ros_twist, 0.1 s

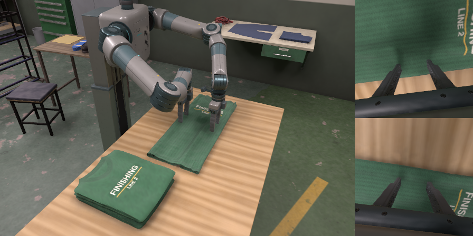R 410 -135 45, 0 0 -100, 16 99 0, 69. L 593 -163 45, 0 0 -100, 16 99 0, 70. Base. Camera 720 -1303 872, -23 79 -57, 96 29 1

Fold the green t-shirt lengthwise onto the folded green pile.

right_twist: {linear: {x: -0.001, y: -0.003, z: -0.055}, angular: {x: 0.00, y: 0.00, z: 0.00}}
right_gripper: {position: 0.069}
left_twist: {linear: {x: -0.002, y: 0.000, z: -0.060}, angular: {x: 0.00, y: 0.00, z: 0.00}}
left_gripper: {position: 0.070}
cmd_vel: {linear: {x: 0.000, y: 0.000}, angular: {z: 0.00}}
